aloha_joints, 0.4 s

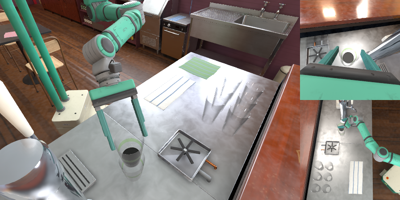R joints 52 100 97 59 113 58 126, 275 -916 236, 28 -65 -71, -92 -39 0, 90. Camera 312 -1194 641, 6 74 -67, 100 -7 2
[0.907, 1.738, 1.694, 1.025, 1.973, 1.017, 2.206, 0.70]

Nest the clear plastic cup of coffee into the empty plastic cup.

[0.900, 1.665, 1.736, 1.050, 2.051, 0.961, 2.137, 0.69]
